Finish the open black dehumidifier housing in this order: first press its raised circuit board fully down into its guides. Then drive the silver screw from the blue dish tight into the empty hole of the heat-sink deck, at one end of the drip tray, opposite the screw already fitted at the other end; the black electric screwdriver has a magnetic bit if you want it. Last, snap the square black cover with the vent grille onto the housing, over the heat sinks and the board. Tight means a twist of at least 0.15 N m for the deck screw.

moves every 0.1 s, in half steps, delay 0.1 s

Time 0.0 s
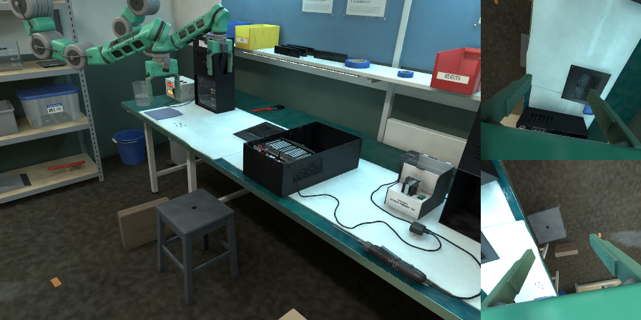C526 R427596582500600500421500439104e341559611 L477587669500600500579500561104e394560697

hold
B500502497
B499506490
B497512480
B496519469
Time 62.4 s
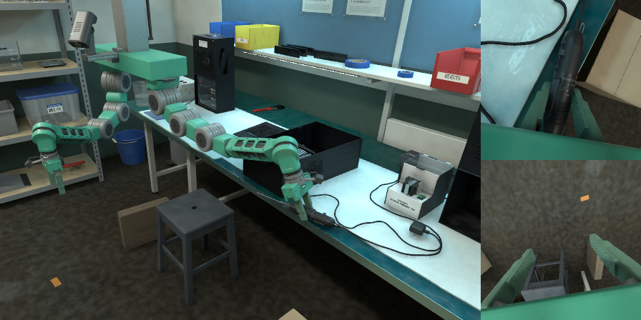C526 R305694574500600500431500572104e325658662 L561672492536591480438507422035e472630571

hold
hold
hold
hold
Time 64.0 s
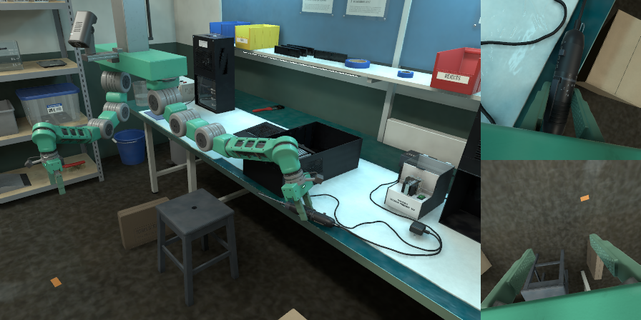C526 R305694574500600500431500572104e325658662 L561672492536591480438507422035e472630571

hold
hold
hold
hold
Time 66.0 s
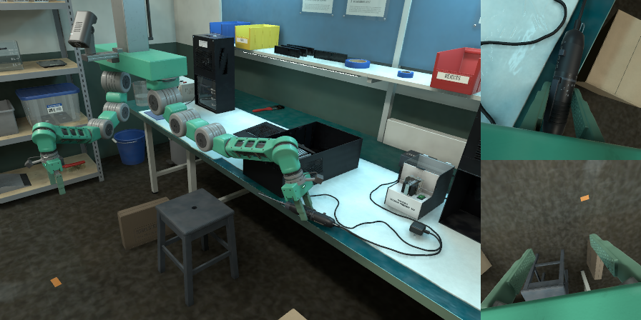C526 R305694574500600500431500572104e325658662 L561672492536591480438507422035e472630571

hold
hold
hold
hold
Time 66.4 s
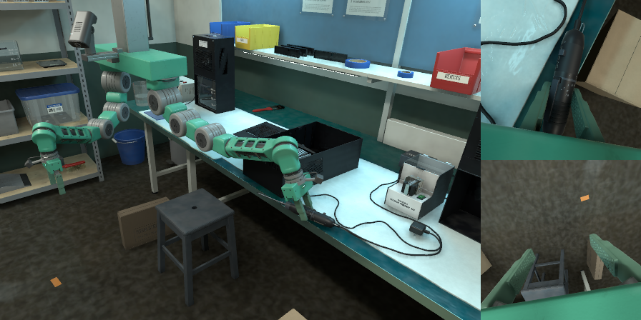C526 R305694574500600500431500572104e325658662 L561672492536591480438507422035e472630571

hold
hold
hold
hold
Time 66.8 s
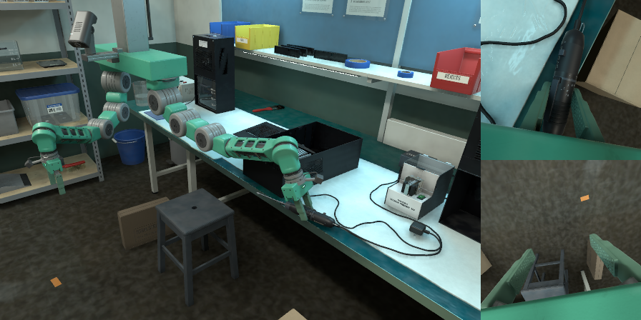C526 R305694574500600500431500572104e325658662 L561672492536591480438507422035e472630571

hold
hold
hold
hold
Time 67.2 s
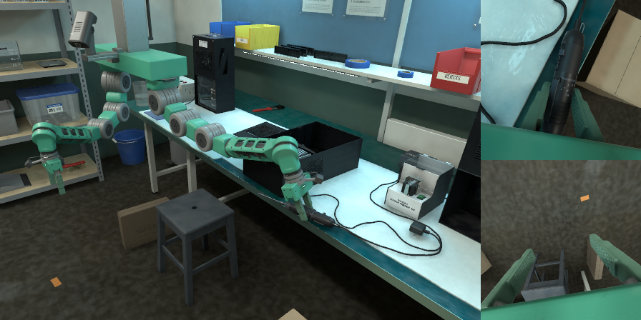C526 R305694574500600500431500572104e325658662 L561672492536591480438507422035e472630571

hold
hold
hold
hold
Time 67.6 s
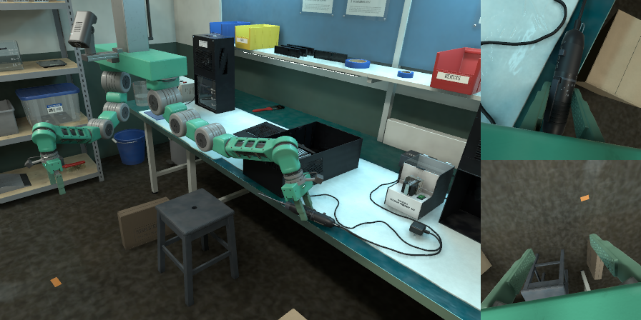C526 R305694574500600500431500572104e325658662 L561672492536591480438507422035e472630571

hold
hold
hold
hold
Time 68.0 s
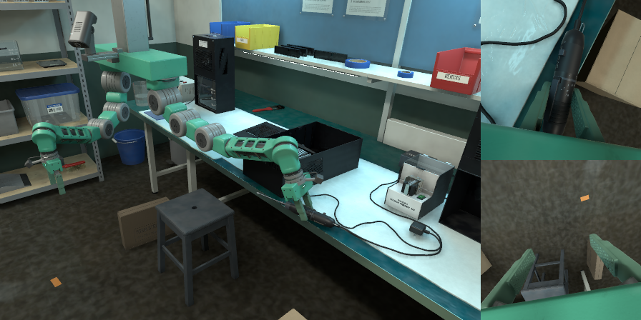C526 R305694574500600500431500572104e325658662 L561672492536591480438507422035e472630571

hold
hold
hold
hold
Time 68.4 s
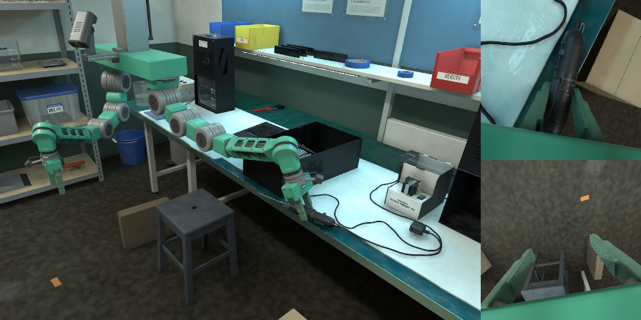C526 R305694574500600500431500572104e325658662 L561672492536591480438507422035e472630571

hold
hold
hold
hold
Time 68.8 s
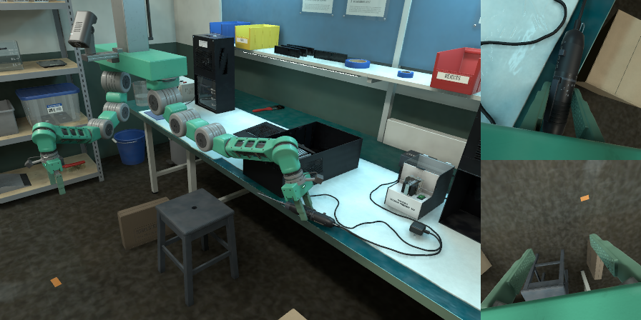C526 R305694574500600500431500572104e325658662 L561672492536591480438507422035e472630571

hold
hold
hold
hold
